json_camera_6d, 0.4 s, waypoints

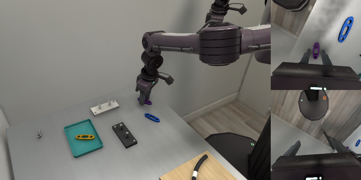R 339 -218 994, 0 80 61, -37 56 -74, 110. L 40 41 985, -11 75 65, -52 51 -68, 38. Camera 641, 0 -80 -60
{"right": {"position": [0.339, -0.218, 0.994], "rotation": [0.928, 0.226, -0.297, -0.373, 0.561, -0.739], "gripper": 0.110}, "left": {"position": [0.040, 0.041, 0.985], "rotation": [0.844, 0.414, -0.340, -0.525, 0.511, -0.681], "gripper": 0.038}}

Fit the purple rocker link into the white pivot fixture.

{"right": {"position": [0.339, -0.219, 0.994], "rotation": [0.928, 0.227, -0.296, -0.373, 0.560, -0.739], "gripper": 0.110}, "left": {"position": [0.040, 0.041, 0.984], "rotation": [0.845, 0.414, -0.340, -0.524, 0.511, -0.681], "gripper": 0.000}}
